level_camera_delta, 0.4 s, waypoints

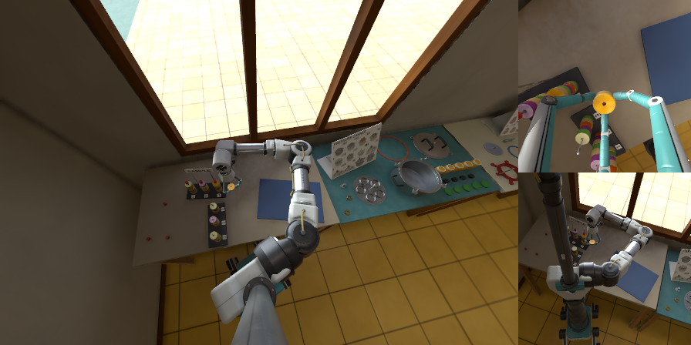R -167 944 414, 0 100 0, 63 0 -78, 38, tips 0 -26 199, 21 12 199, -22 13 199. Base. Camera 1094, 0 88 48, 100 0 0

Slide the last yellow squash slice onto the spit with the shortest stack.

R397468400500500500485t500510498i489494497m513491496 B500500500
